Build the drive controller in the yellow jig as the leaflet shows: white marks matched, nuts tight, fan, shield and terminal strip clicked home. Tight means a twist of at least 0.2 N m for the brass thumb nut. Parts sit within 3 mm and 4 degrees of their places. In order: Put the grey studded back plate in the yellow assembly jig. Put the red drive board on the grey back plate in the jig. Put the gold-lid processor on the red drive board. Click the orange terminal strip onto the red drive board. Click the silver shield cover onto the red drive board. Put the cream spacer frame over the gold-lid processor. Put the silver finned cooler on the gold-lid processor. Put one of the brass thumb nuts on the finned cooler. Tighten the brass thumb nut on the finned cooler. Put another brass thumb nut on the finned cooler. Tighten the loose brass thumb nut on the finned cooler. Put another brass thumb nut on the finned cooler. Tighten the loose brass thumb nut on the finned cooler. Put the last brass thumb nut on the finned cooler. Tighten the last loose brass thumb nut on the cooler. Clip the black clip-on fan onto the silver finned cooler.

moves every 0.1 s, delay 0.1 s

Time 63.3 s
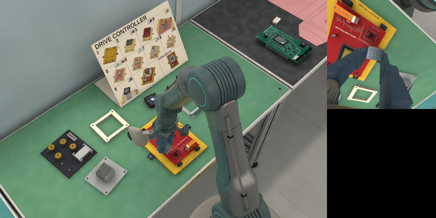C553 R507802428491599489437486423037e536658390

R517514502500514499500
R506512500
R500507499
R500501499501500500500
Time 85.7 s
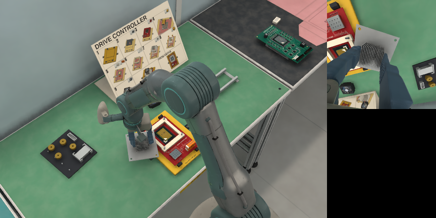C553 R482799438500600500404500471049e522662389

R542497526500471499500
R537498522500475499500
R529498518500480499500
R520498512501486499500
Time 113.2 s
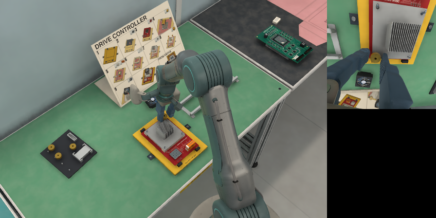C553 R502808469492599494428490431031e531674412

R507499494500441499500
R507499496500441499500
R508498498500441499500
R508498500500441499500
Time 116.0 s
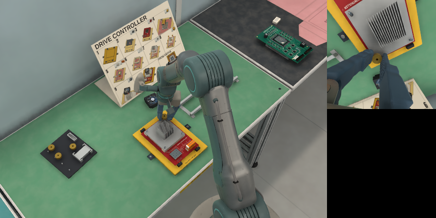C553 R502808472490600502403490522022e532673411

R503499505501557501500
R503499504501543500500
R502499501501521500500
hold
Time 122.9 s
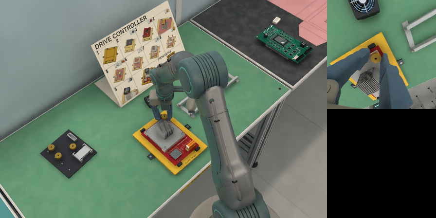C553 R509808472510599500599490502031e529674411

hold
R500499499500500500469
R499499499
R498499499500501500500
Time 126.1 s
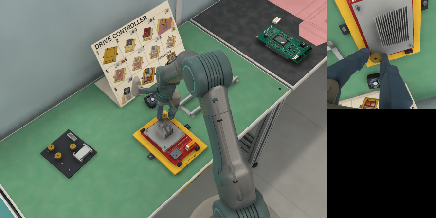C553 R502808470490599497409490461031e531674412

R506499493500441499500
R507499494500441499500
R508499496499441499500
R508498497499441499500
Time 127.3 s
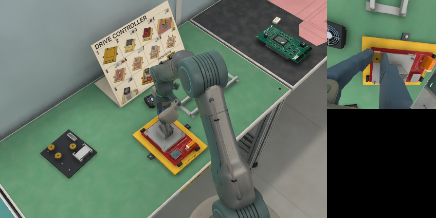C553 R507808469504599490538490408022e530676413

R494499499500553501500
R494499500500553501500
R494499501500553501500
R495499502500553501500
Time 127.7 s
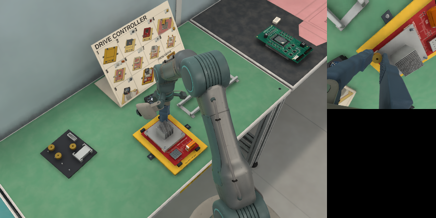C553 R504808469496599490460490409022e531675413

R495499503500553501500
R496499504500553501500
R497499504501553501500
R498499504501553501500
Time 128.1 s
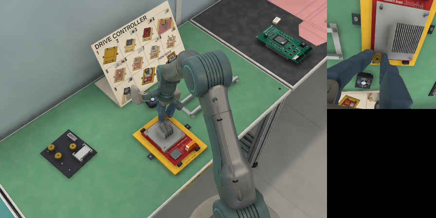C553 R502808471490599496407490464022e532674412

R499499504500549501500
R500499502500541500500
R501499501500528500500
R500499500500514500500
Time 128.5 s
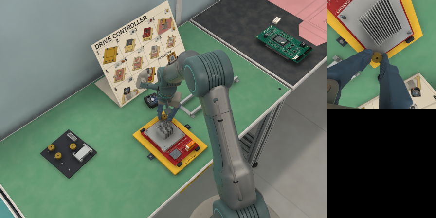C553 R502808473490599503404490527024e532673411

hold
hold
R500499499500505500500
R500499500500509500500
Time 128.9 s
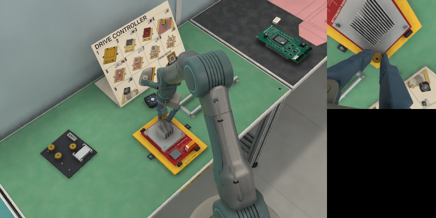C553 R502808473490599503407490535023e532673411

R500499499501507500500
hold
hold
R500499500500517501500
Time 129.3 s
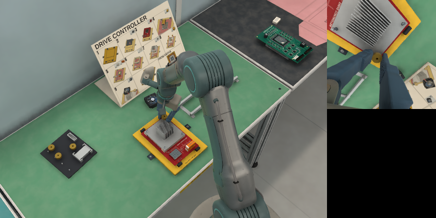C553 R503808473491599505410490543023e532673411

R501499501499531501500
R501499501500523500500
hold
hold
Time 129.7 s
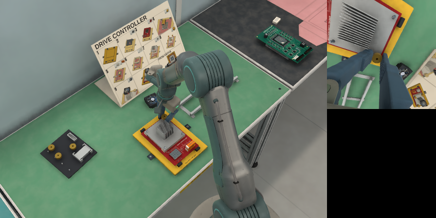C553 R503808474493599507426490566023e531673410

hold
R500499499500501501510
R500499499500501501508
hold
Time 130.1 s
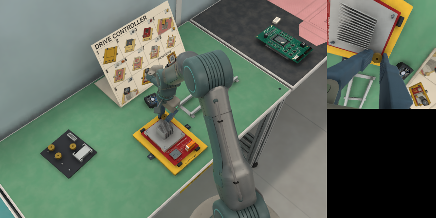C553 R503808474492599507426489567023e532673410

hold
R500499499
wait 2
R499498500
R498498500
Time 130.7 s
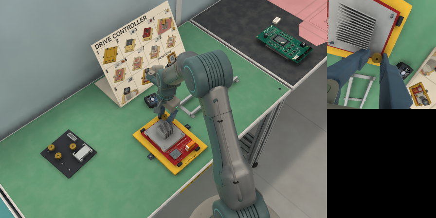C553 R503808474492599507427489567031e532673410

hold
R500498499
hold
hold
R500489499
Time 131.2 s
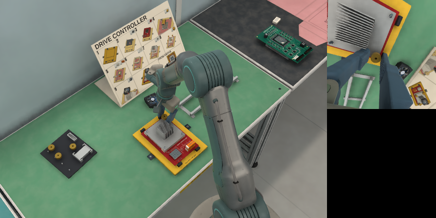C553 R503808474492599507427489567031e532673410

R499478499
R496468497500499500500
R491467494500496499497
R474478489500490499500
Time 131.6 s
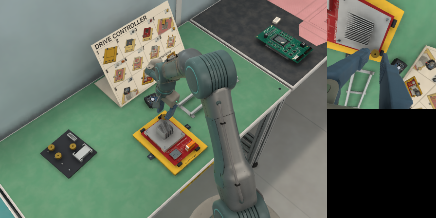C553 R501797473492599507425489565031e533667404

R458492482500485499500
R449502479499482499500
R447503478499481499500
R447504477499480500500
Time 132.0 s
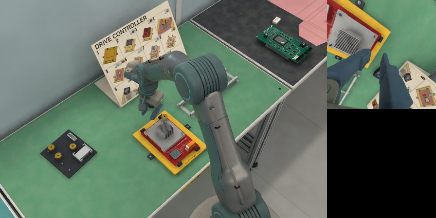C553 R481796466493600504411492545028e523669401

R448503477500480500500
R448504477500481500500
R447503478500481500500
R448504478499481500500
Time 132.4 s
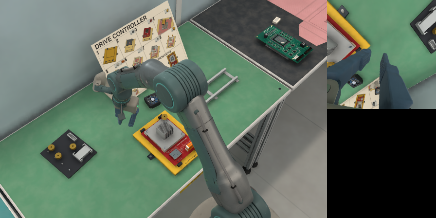C553 R458798456493600502402493517028e511674399

R448503479499481500500
R449504478500481500500
R449504478500480500500
R449503478500480500500
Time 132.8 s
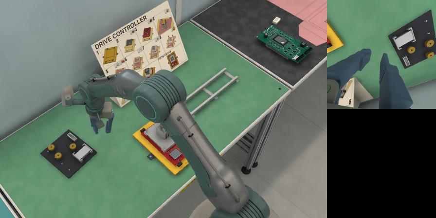C553 R435800447495600500401495488028e498681396

R450503480500481500500
R456503482500484500500
R463502485500487500500
R475501489500490501500
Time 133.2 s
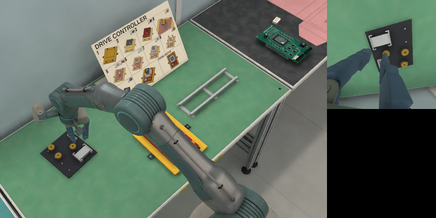C553 R416802440497600499407496463028e487691393

R485500493500494501500
R495499497
R500499499500499501500
hold
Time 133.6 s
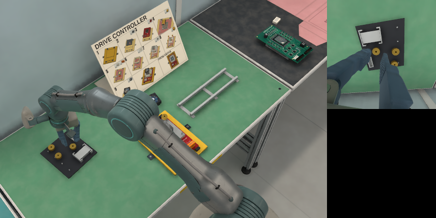C553 R411802438496600498409496458028e485693393

R501498500
hold
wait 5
R503498501
hold
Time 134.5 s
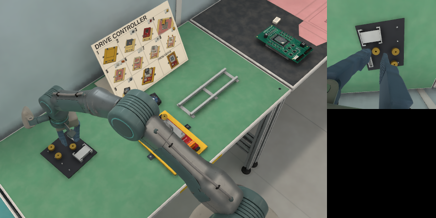C553 R411802438496600498409496458028e485693393

hold
hold
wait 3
R501505500
R501512500
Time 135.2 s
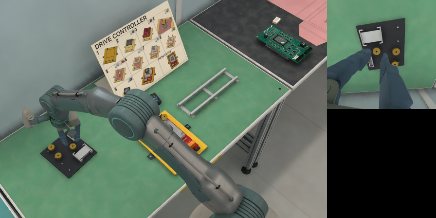C553 R412802438496600498409496458028e485693393

R501517500499500499500
R502519500
R502519500
R502517500
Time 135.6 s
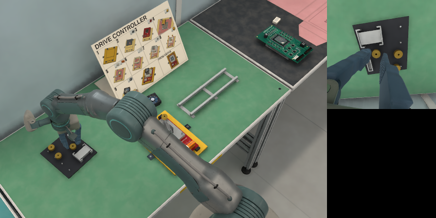C553 R412810438497600497409496458028e483698395

R502512500
R503507501
hold
R502499500
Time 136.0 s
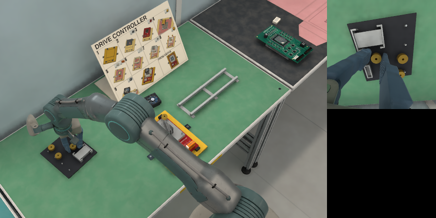C553 R412815439497600497409496458028e482700395

R501498499500500500490
hold
hold
R501499500
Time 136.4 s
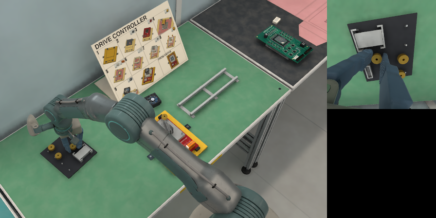C553 R412815438497600497409496458023e482700395

hold
hold
R501489500
R503479500
R510472499500499501500
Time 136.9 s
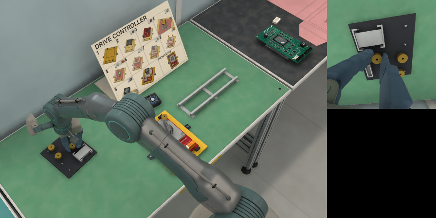C553 R412811439497600497409496458022e483698395

R520472499500497500500
R535478498500495500500
R549488498500493500500
R555493497500492500500
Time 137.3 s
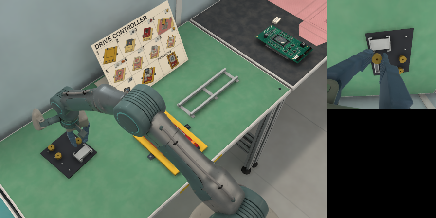C553 R426803438496600498413495451022e492684393

R555493497500492499500
R555493497500492499500
R556494497500492499500
R556494497500492499500
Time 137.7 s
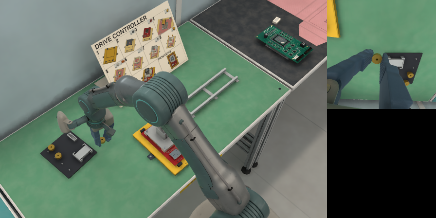C553 R449801437496600498419495441022e505672391

R555494497500492499500
R555494497500492499500
R555494497500491499500
R555493497500491499500
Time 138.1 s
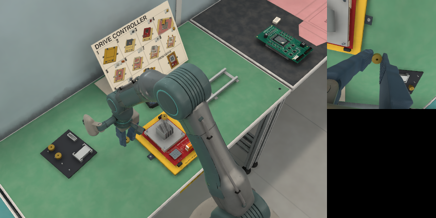C553 R473799435496600497428495431022e518664389

R554493497500492499500
R554494498500492499500
R552496498500492498500
R543504498500494498500
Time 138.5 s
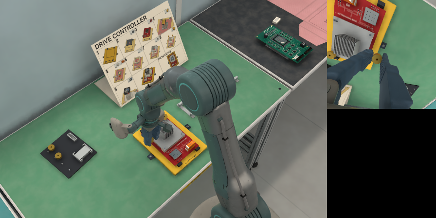C553 R496797434496600497437495423022e531658387

R530512498500496499500
R515515499
R505512499500499499500
R501506499
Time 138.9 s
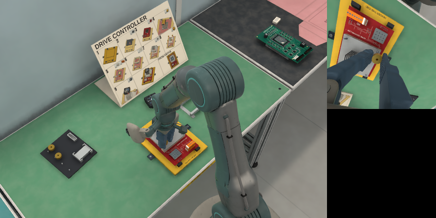C553 R504802434497600496440495420022e532659390

R500501499
hold
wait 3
R499499499
hold
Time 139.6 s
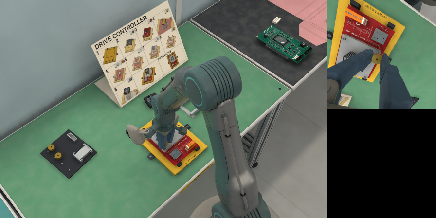C553 R504803434498600496440496420022e532659390

hold
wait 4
R501503499
R502507499
R502508499
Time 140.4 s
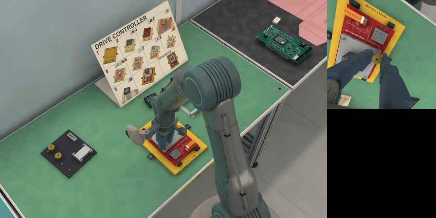C553 R504805434498600496440496420022e531660392

R501505499
R501503499
R500503499
R500503499
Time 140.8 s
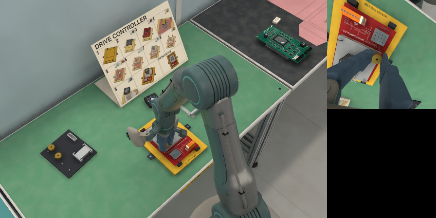C553 R504807434498600496440496420022e530661393

R500503499
hold
hold
R499501500500514500500
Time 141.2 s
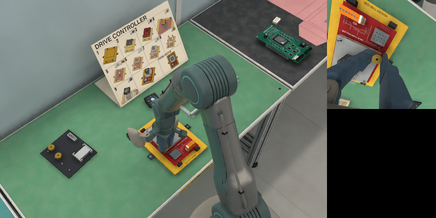C553 R504808434498600497440496420022e530661394

R498501501500530501500
R498501502500544501500
R498501503500552501500
R499501504500556501500
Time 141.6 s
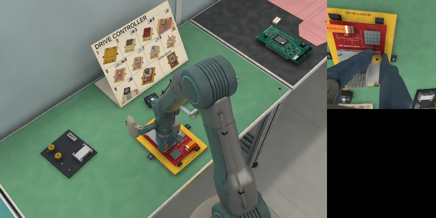C553 R503808435496600499405496468022e530661394

R500501504500557501500
R501501504500558501500
R502501504500558501500
R503501503500557500500
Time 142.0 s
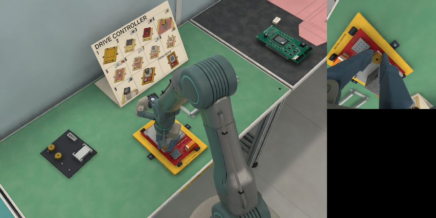C553 R503808438496600502414496550022e530661394

R504501502500557500500
R505500501500557501500
R505500500500558501500
R506500499500558500500
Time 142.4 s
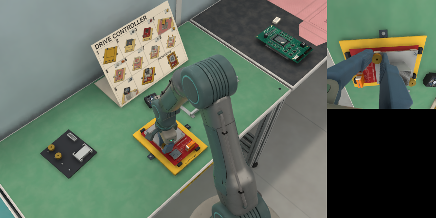C553 R505808439498600504481495598022e530661394

R506500498500556500500
R505500497500548500500
R503500497499537500500
R502500497499521500500
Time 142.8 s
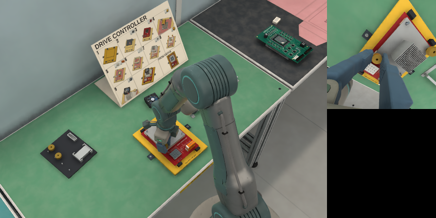C553 R507808439502600504549495587022e530661394

hold
hold
hold
R500500499500500500510
R500499500500496500509
